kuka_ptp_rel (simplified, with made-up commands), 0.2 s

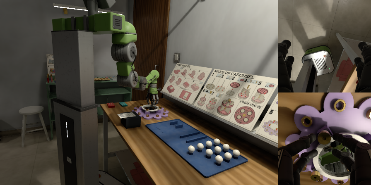R joints -12 17 43 40 137 124 -104, 590 -86 65, 0 0 -100, -29 -96 0, 31, tips 19 -24 147, 18 24 147, -18 23 147, -18 -23 146. L joints 63 -17 80 52 116 152 -144, 269 564 151, 0 0 -100, 95 -31 0, 126, tips 18 74 147, 18 -74 147, -18 -74 147, -18 74 147. Torso joints 709. Base. Camera -663 -861 539, 78 57 -25, 60 -80 4

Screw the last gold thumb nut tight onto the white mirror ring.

R: PTP_REL {A1 0.74, A2 -1.08, A3 3.05, A4 -2.83, A5 0.82, A6 -1.32, A7 -23.17}
R: GRIP(30.9)
